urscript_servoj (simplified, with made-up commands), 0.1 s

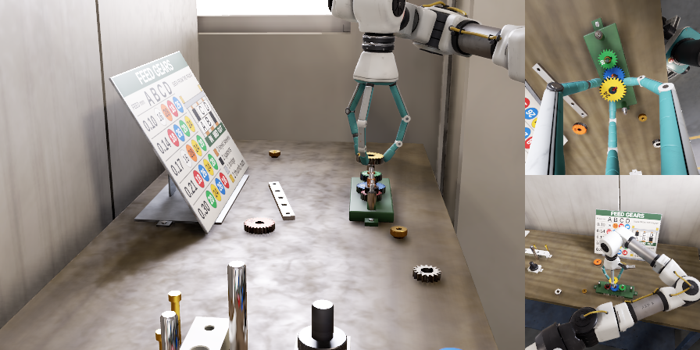R joints 85 110 -65 124 -81 100 109, 280 -459 993, 3 -3 -100, 6 100 -2, 47, tips 0 -29 199, 26 15 199, -26 16 199. Torso joints 296. Base. Camera 1200 429 1324, -57 -77 -28, -80 60 -1
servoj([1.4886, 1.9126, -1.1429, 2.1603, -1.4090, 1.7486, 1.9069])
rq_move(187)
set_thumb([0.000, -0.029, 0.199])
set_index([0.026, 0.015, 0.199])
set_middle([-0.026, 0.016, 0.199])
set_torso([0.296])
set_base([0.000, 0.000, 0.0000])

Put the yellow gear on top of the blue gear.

servoj([1.4849, 1.9303, -1.1924, 2.1511, -1.4039, 1.7266, 2.1107])
rq_move(209)
set_thumb([0.000, -0.019, 0.197])
set_index([0.013, 0.006, 0.195])
set_middle([-0.015, 0.008, 0.196])
set_torso([0.297])
